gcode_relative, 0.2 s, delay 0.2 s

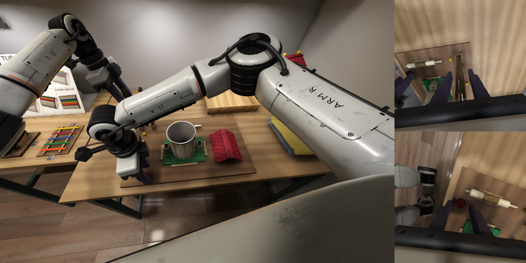R 374 103 54, 0 0 -100, 100 1 0, 49. L 629 117 164, -4 -25 -97, 99 -17 0, 44. Base. Head -16 50. Camera 144 -21 511, 61 -18 -77, -28 -96 0

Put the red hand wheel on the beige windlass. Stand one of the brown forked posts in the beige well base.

T1 G91 G1 X0.0 Y0.1 Z-6.7
